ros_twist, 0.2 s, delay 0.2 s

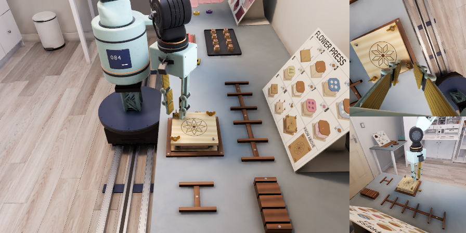R 744 329 75, 0 0 -100, -51 -86 0, 40. Base. Camera 1473 364 674, -75 -4 -65, -2 100 -4

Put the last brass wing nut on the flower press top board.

twist: {linear: {x: -0.065, y: 0.105, z: 0.041}, angular: {x: 0.01, y: -0.05, z: 0.64}}
gripper: {position: 0.034}
cmd_vel: {linear: {x: 0.000, y: 0.000}, angular: {z: 0.00}}
